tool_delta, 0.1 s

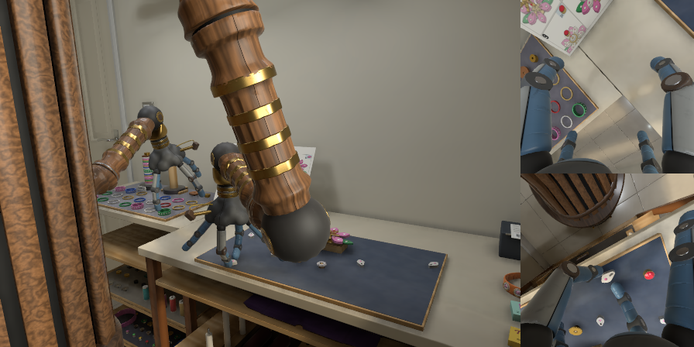R -95 439 921, 0 100 0, 31 0 95, 29, tips 0 -24 179, 144 0 159, 0 24 179, -146 0 157. L -310 326 1263, 19 94 28, 83 0 -55, 195, tips 0 110 179, 110 0 179, 0 -110 179, -110 0 179. Base. Camera 470, -1 21 98, 100 4 0

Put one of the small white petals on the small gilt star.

R500500500500500500497t500503500i502500498m500497500r501500500 L500500500500500500500 B500500500
